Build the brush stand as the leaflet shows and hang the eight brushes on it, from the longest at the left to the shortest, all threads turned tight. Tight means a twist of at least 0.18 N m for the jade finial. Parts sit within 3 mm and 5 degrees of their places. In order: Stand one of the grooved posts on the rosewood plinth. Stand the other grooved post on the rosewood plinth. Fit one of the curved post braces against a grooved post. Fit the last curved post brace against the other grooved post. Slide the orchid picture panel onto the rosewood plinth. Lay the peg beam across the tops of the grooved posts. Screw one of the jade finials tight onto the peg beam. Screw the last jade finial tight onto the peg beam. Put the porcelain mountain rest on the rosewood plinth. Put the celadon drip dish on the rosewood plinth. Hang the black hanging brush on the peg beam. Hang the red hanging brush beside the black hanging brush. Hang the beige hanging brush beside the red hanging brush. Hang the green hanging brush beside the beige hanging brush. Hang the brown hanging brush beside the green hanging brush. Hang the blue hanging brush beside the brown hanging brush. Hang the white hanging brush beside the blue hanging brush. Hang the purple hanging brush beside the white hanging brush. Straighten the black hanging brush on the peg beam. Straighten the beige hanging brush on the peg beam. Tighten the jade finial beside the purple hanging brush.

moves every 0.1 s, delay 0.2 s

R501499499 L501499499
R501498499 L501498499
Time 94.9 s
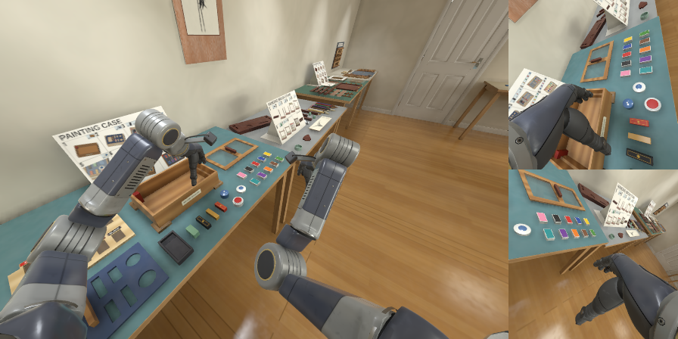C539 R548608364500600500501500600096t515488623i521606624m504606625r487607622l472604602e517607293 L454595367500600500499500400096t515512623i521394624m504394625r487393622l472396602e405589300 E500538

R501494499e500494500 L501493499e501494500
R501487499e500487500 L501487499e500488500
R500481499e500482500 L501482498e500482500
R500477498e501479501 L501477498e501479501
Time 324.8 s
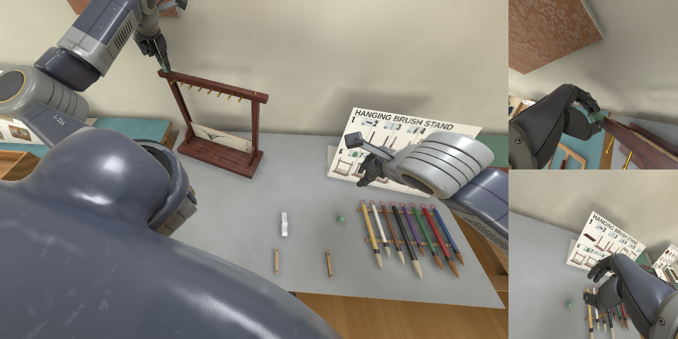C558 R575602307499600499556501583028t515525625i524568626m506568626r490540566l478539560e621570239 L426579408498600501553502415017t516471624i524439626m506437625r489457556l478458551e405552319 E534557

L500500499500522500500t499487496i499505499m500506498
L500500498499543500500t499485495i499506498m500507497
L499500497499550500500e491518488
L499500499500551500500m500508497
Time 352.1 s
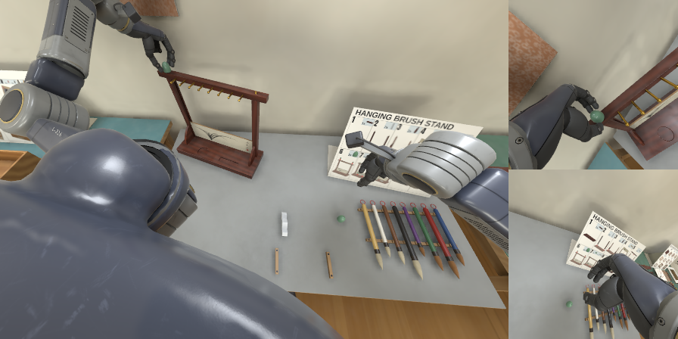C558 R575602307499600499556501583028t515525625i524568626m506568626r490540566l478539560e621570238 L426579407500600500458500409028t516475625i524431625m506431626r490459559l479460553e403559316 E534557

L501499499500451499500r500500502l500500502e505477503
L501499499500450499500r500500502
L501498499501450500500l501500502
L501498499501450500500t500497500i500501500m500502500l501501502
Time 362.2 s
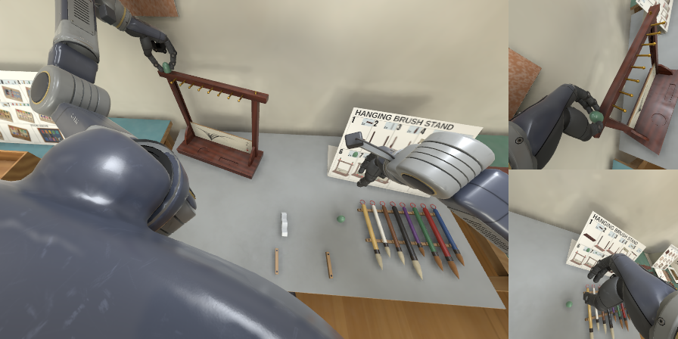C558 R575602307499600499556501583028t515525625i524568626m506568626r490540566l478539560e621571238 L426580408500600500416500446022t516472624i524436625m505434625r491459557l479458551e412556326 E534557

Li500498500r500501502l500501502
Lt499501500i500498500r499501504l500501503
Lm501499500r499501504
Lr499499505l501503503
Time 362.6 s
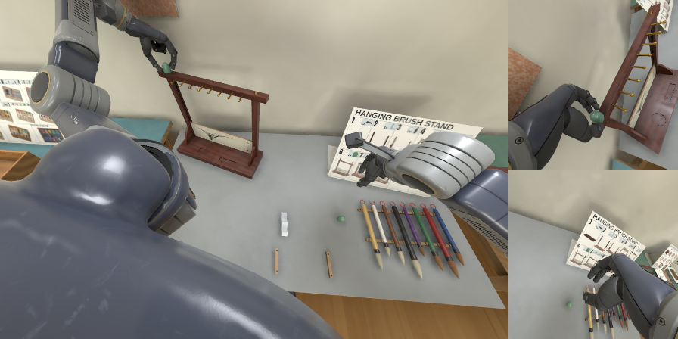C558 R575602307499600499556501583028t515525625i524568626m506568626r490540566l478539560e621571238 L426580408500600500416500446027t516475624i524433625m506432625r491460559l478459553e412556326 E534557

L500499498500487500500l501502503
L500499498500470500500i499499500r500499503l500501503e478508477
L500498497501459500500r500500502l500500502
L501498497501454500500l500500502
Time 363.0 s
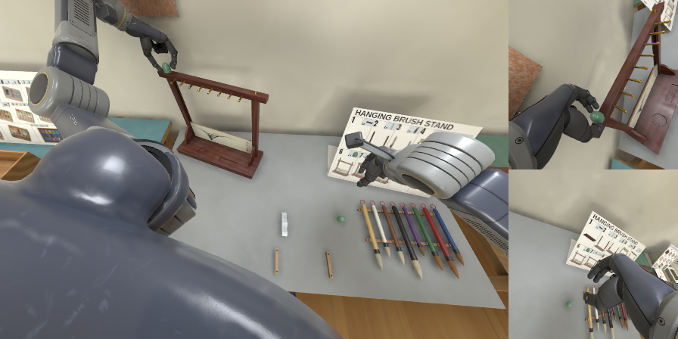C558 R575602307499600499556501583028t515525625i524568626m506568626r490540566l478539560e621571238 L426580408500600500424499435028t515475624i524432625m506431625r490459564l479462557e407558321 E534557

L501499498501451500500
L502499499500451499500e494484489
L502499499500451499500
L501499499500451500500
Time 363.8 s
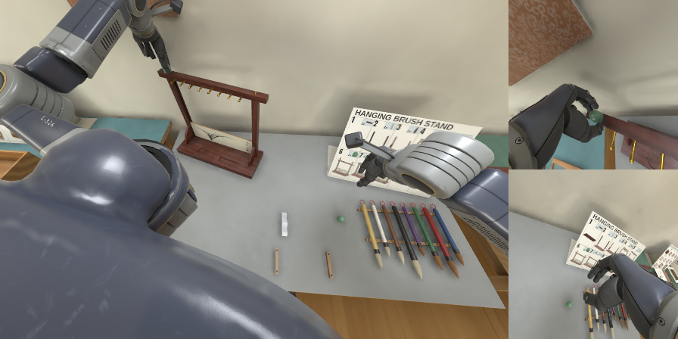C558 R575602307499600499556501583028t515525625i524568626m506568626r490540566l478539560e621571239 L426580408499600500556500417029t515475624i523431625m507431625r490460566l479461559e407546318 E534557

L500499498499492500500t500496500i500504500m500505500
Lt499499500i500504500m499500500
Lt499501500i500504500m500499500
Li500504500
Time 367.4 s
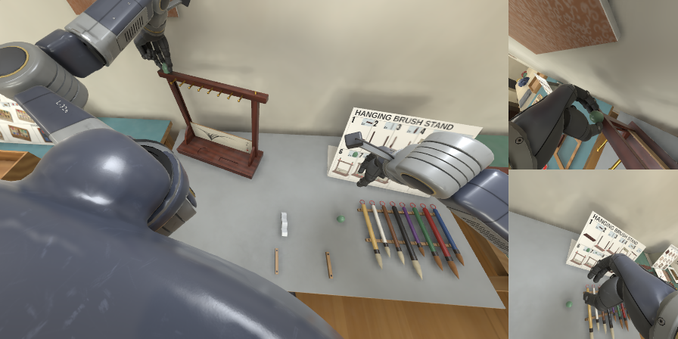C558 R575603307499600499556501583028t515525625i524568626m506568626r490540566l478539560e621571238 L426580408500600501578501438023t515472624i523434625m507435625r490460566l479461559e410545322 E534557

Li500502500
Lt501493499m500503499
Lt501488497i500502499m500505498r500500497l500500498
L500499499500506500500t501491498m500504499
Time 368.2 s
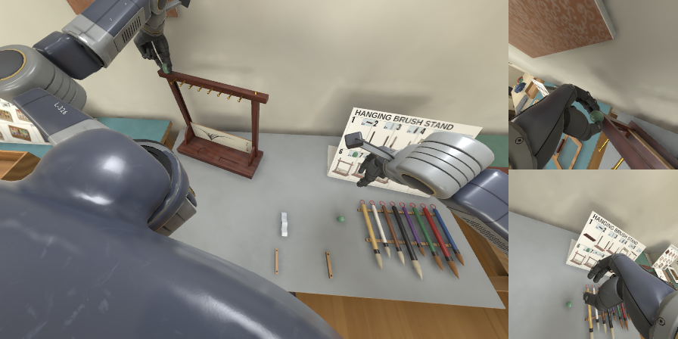C558 R575602307499600499556501583028t515525625i524568626m506568626r490540566l478539560e621571238 L426580408500600500567500426019t516471624i524436625m506436625r490460563l479461557e407547320 E534557

L500499499501550499500t499486496i499507498m500507497r500500497l500500498e492523492
L500499499500549500500l500500498
L501499499500549500500r499499498
L501499499501549500500l500499499e514507520
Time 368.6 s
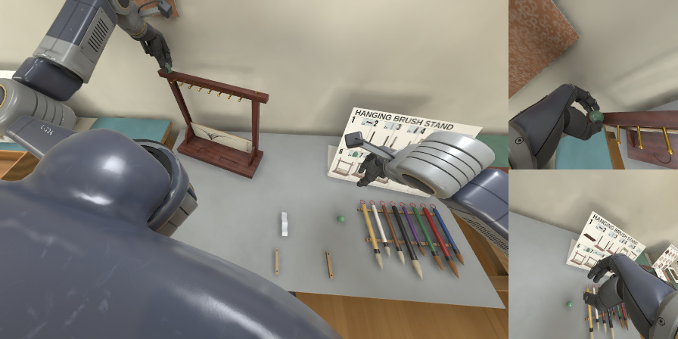C558 R575602307499600500556501583028t515525625i524568626m506568626r490540566l478539560e621571239 L426580408500600499499499400018t516470624i524437625m506437625r491460559l479461554e401555312 E534557

L500499498501548500500
L500499498501545500500t499488496i499506498m500506498r500499499l500499499
L501499498501530500500t499495499i500502499m500503499l501500500
Lt500501500i500499500m500499500r500501500l500501500
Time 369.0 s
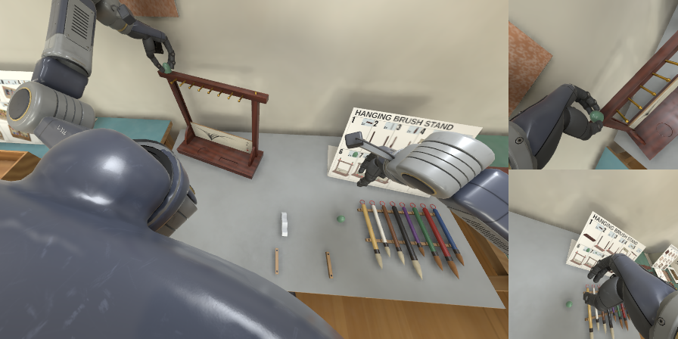C558 R575602307499600499556501583028t515525625i524568626m506568626r490540566l478539560e621571239 L426580408500600500433500426018t516470624i524437625m506437625r490460557l479460552e406559320 E534557

L499499498500502501500t500502500i500498500m500498500r500501501
Lt500503500i500497500m500497500
Lt500503500i500497500m500497500
hold
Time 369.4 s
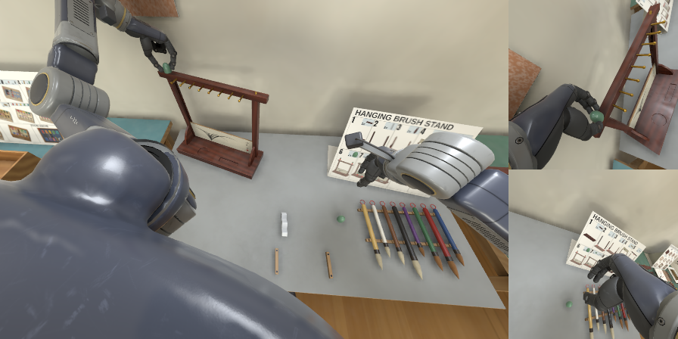C558 R575602307499600499556501583028t515525625i524568626m506568626r490540566l478539560e621571238 L426580407500600500415500447022t516472624i524435625m506435625r490460558l478460552e412556326 E534557

Li500498500m500498500r500500503l501500503
Lt499501500r500500504l501501503
L501499498500498499500r500501503l500500506
L501499498500485499500r500499504l500500504e488505488
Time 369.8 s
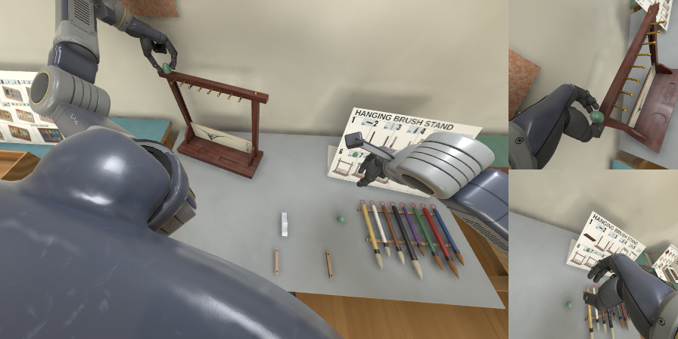C558 R575602307499600499556501583028t515525625i524568626m506568626r490540566l478539560e621571238 L426580408499600500416500446027t516475624i524432625m506432625r490460559l478461553e412556326 E534557

L500499499500468500500
L499498498500459500500r500499503l500500502
L500498497500455500500r500500502e481498473
L501499498500452500500
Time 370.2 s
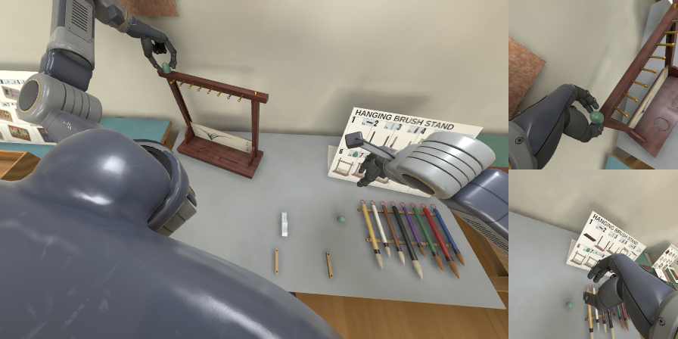C558 R575602307499600499556501583028t515525625i524568626m506568626r490540566l478539560e621571238 L426580408500600500437499422029t515475624i524432625m506432625r490460564l479461559e404559317 E534557

L502499499500451500500e496491493
L502499499500451499500
L501498499501449500500
L501498499500447500500
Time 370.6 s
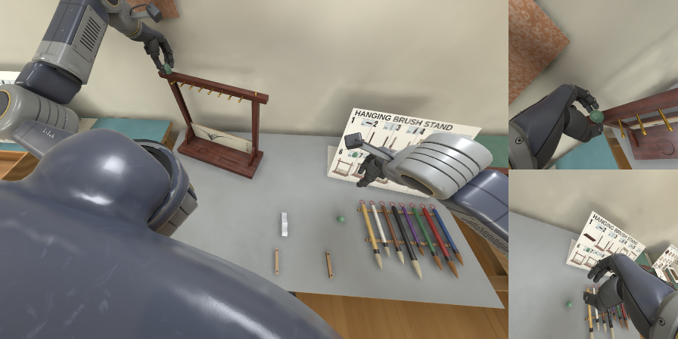C558 R575603307499600500556501583028t515525625i524568626m506568626r490540566l478539560e621571239 L426580408500600499494499400029t515475624i524432625m506432625r490460566l478461560e401556313 E534557

L501499499500447500500e525480529
L500499499500449500500t500496500i500503500m501503500e530479531
L500498498500466500500t500495500i500504500m501505500
L501498498500487500500t500495500i500504500m500505500
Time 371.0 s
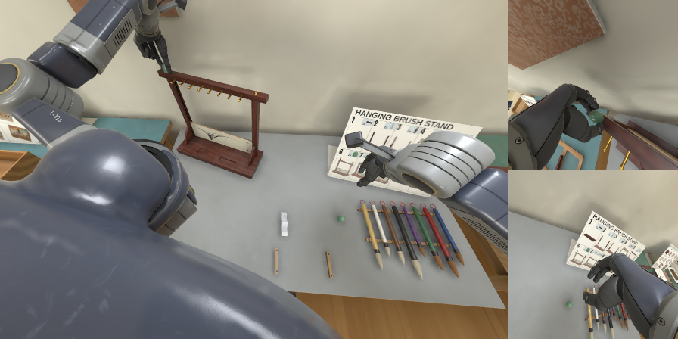C558 R575602307499600499556501583028t515525625i524568626m506568626r490540566l478539560e621571239 L426580408500600500573500432028t515475624i524432625m506432625r490460566l478461560e410546323 E534557

Lt500495500i500504500m500505500
Lt500501500i500504500m499500500
L500499498i500505500
Lt501487497i499504499m500506498l501500499
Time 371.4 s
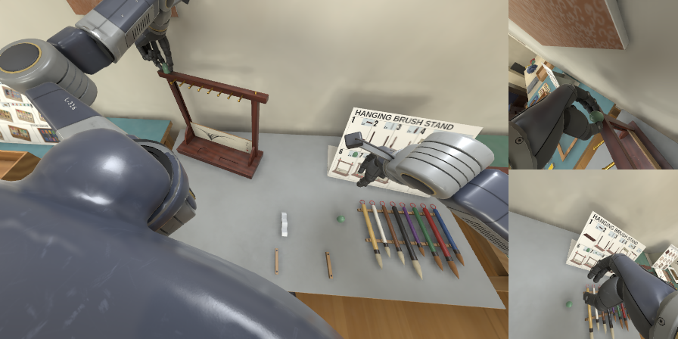C558 R575602307499600499556501583028t515525625i524568626m506568626r490540566l478539560e621571239 L426580408500600500585500448020t515471625i524437625m507436626r490460566l478461560e413545325 E534557

Lt502475492i498507497m500512495r500500497l501500497
L501499498500502500500i498507497
L500499498500517500500t502476491i498511496m499512495r500500497l501500497
L500499498500535500500r500500497l501500497e479507478
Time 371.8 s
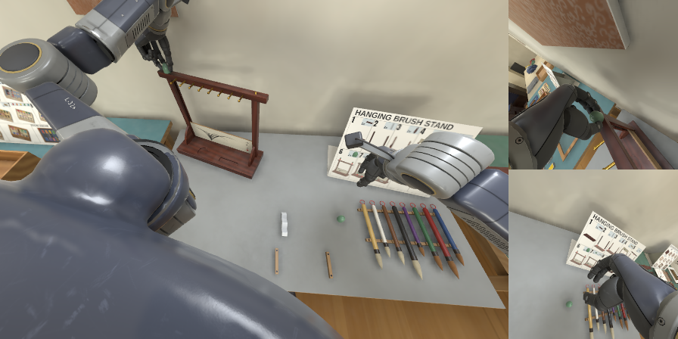C558 R575602307499600499556501583028t515525625i524568626m506568626r490540566l478539560e621571238 L426580408500600500585500448017t515469624i524437625m506436625r490460564l479461558e412545325 E534557

L499499498500544500500t502476491i498512496m500513495
L500499498500546500500t502473489i498514495m500515494r500500497l500500498
L500499498501546500500t502470487i498515494m500516493r500500497l500500498e485519483
L501499499501545499500t502468486i498516494m499517492l500499498
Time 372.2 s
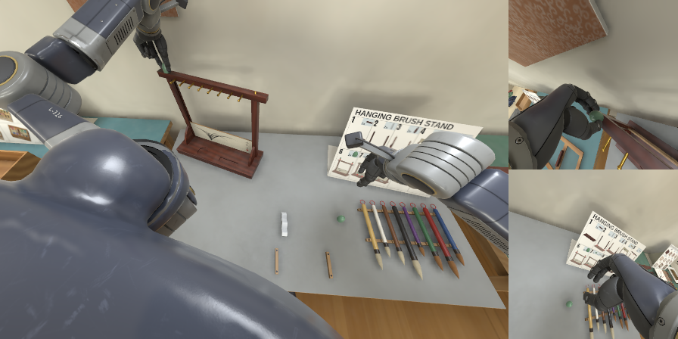C558 R575602307499600500556501583028t515525625i524568626m506568626r490540566l478539560e621571239 L426580408500600499548499412017t516469624i523437625m506437625r491460560l479461555e403551315 E534557

L500499499501535499500r499499498l500499498
L500499499501523500500
L500499498500517500500t502471488i497514495m500515493l500499499
L501499498500516500500t500478492i498511496m501512495r500499499e502504503
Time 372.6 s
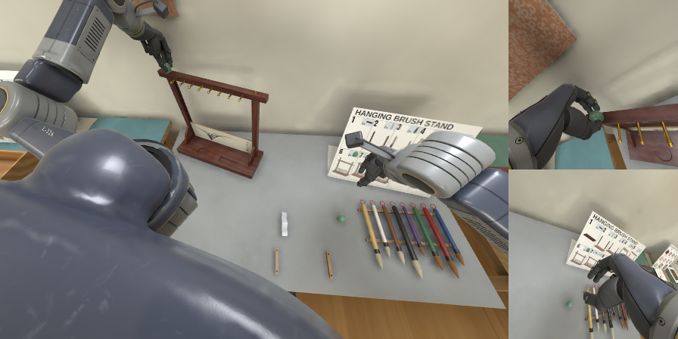C558 R575602307499600499556501583028t515525625i524568626m506568626r490540566l478539560e621571239 L426580408500600500496500400016t516468624i524438625m505437625r490460558l479460552e401556312 E534557

Re500497500 L501499498500516500500l500499499
L500499498500516500500r500498499
L500499499501516500500
L500499499501515500500
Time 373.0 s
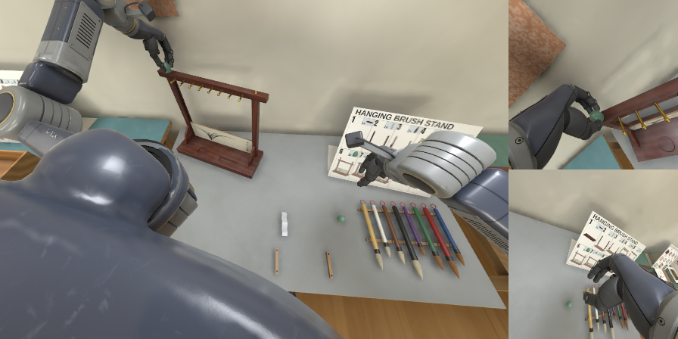C558 R575602307499600499556501583028t515525625i524568626m506568626r490540566l478539560e621571239 L426580408500600499471499404017t516469624i524438625m506437625r490459556l478459551e401558314 E534557

L501499498500512500500
L501499498500509500500
L500499498500507500500
L500499499500506500500
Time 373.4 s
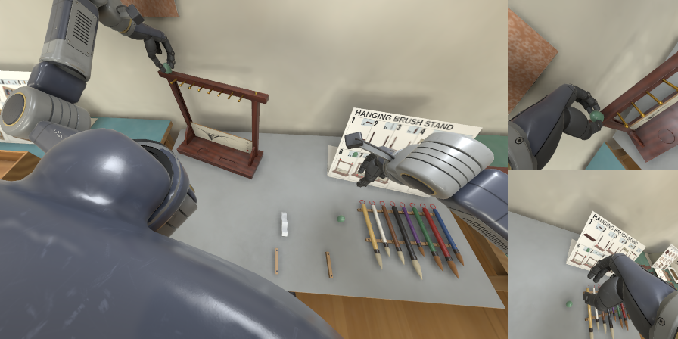C558 R575603307499600499556501583028t515525625i524568626m506568626r490540566l478539560e621571238 L426580408500600500450500414017t516469624i525438625m507437625r490457556l478458551e404560316 E534557

L501499499500506500500
L501499498500506500500
L500499498500507500500
L500499498500507500500
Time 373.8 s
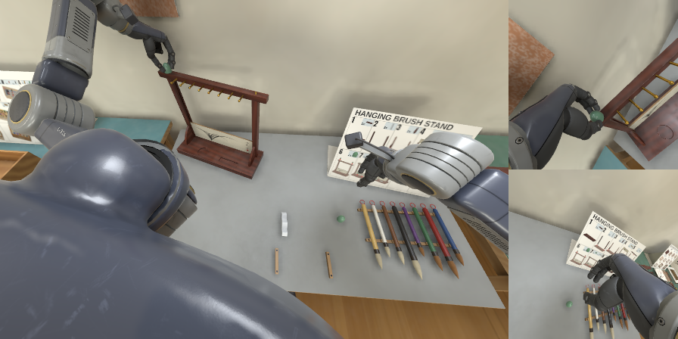C558 R575602307499600499556501583028t515525625i524568626m506568626r490540566l478539560e621571238 L426580408500600500442500418017t516469624i525438625m507437625r490457556l478458551e405560318 E534557

L501499499500506500500t500475491m499513494
L501499498500506500500
L500499498501507500500t500474490i497512496m499514494
L500499499501507500500t501472489m499514493
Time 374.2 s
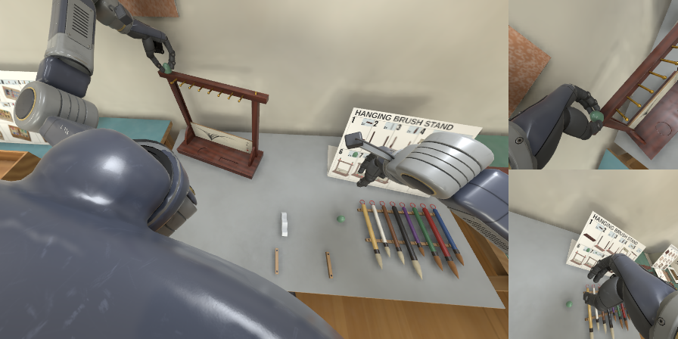C558 R575602307499600499556501583028t515525625i524568626m506568626r490540566l478539560e621571238 L426580408500600499434500425017t516469624i525438625m506437625r490457556l478458551e406559320 E534557

L501499499500506500500t501471488i497513495m499515493
L501499498500506500500t500473489m500514493
L500499498500507500500t500476491i498512496m501513494
L500499499500507500500t500473489i498513495m501514493
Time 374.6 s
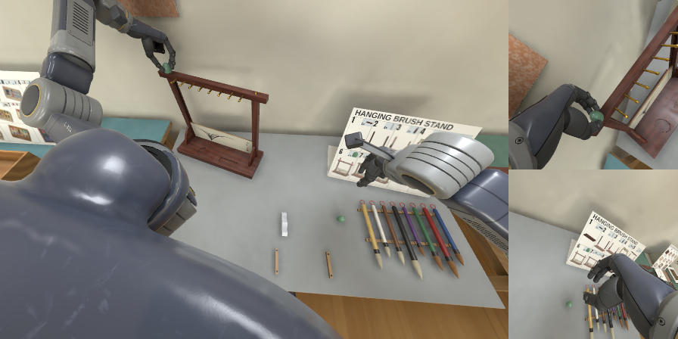C558 R575602307499600499556501583028t515525625i524568626m506568626r490540566l478539560e621571238 L426580408500600500427500432016t516469624i523438625m505437625r490457556l478458551e408559322 E534557

L501499498500506500500m500514494
L501499498500506500500t499476491i499511496m499513494
L501499498500507500500t500473489i498513495m499514493
L500499498500506500500t501470487i498515495m499516492
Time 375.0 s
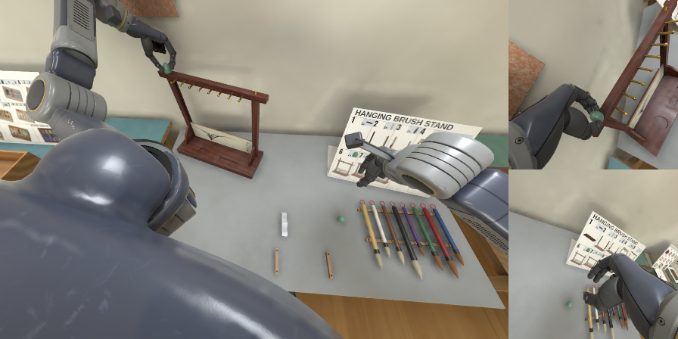C558 R575602307499600499556501583028t515525625i524568626m506568626r490540566l478539560e621571238 L426580407500600500421500439017t516469624i523438625m506437625r490457556l478458551e410558324 E534557

L500499498500504500500t501468486
hold
Lm501517492
hold
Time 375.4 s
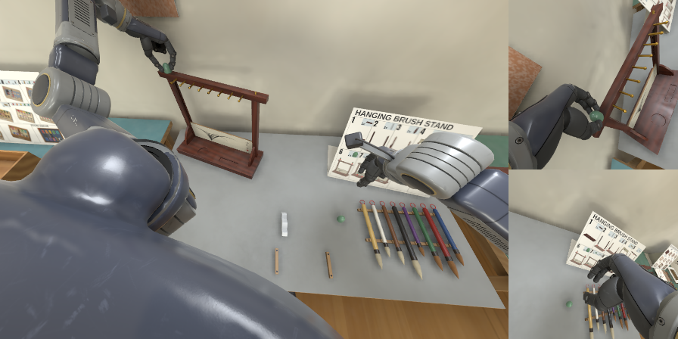C558 R575602307499600499556501583028t515525625i524568626m506568626r490540566l478539560e621571238 L426580407500600499416500445016t516469624i524438625m505437625r490457556l478458551e412557326 E534557

hold
hold
Lt499474490i498512496m498514494
Lt499490497i499505499m499505498
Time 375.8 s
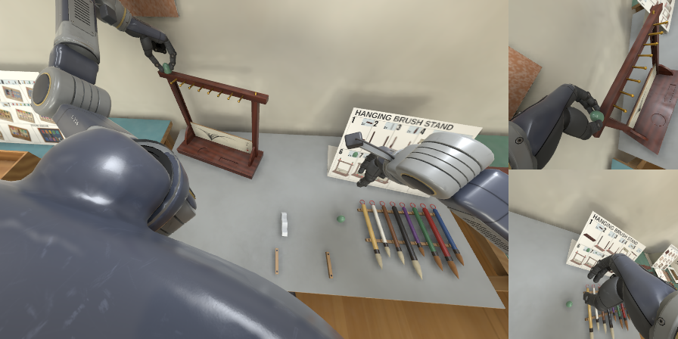C558 R575602307499600499556501583028t515525625i524568626m506568626r490540566l478539560e621571238 L426580407500600499416500445016t516469624i524438625m507437625r490457556l478458551e412557326 E534557

Lt500501500i500499500m500499500
Lt500502500i500498500m501498500
Lt500502500i500497500m501497500
L500499499500497500500t500503500i500496500m501496500e498498497
L500499499500482500500t500504500m500496500r500502503l501502502e486505484
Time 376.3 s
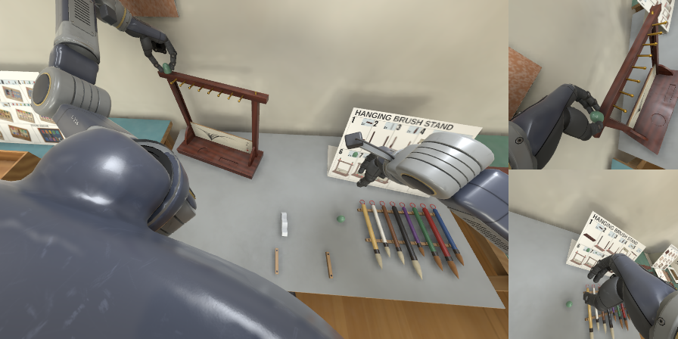C558 R575602307499600499556501583028t515525625i524568626m506568626r490540566l478539560e621571238 L426580407500600499416500445022t516472624i525436625m507434626r490457556l478458551e412557326 E534557

L500499498501466500500t499503500i499498500m499498500r500502506l500502505
L500499497501457500500t499501500i499499500m499500500r500502506l500501504
L501498498500457500500t499495500i499504500m500504500r500501507l500501506e484498477
L502498499500472499500t499494500i500505500m500506500r500500505
